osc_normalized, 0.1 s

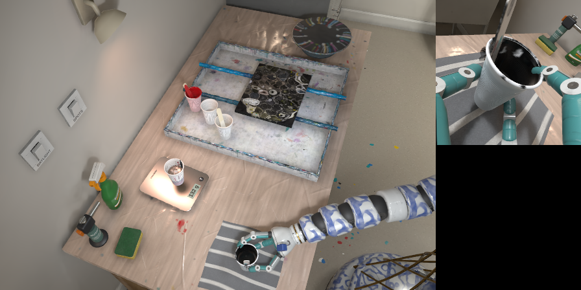R 622 189 75, 75 57 -33, 60 -80 0, 61, tips 0 -45 146, 35 22 150, -24 16 149. Camera 507 537 1164, 27 -52 -81, -92 -38 -6

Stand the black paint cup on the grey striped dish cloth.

[0.000, 0.000, 0.000, 0.000, 0.000, 0.000, 0.35, 0.000, 0.000, 0.000, 0.000, 0.000, 0.000, 0.000, 0.000, 0.000]
